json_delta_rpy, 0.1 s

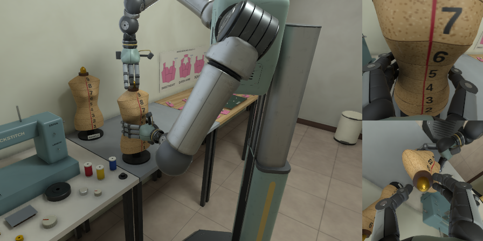R 455 -187 383, 0 0 -100, -29 96 0, 42, tips 0 -31 145, 23 28 146, 0 29 147, -23 102 129. L 442 -180 186, 74 -67 -4, -67 -74 0, 100, tips 0 62 146, 23 -60 147, 0 -56 148, -23 -60 147. Base. Camera 183 822 674, 4 -91 -41, -100 -7 5

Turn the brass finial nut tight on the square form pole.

{"right": {"position": {"x": -0.4, "y": 0.6, "z": -0.1}, "rotation": {"roll": 0.1, "pitch": 0.0, "yaw": 9.1}}, "left": {"grip": 0.68}}
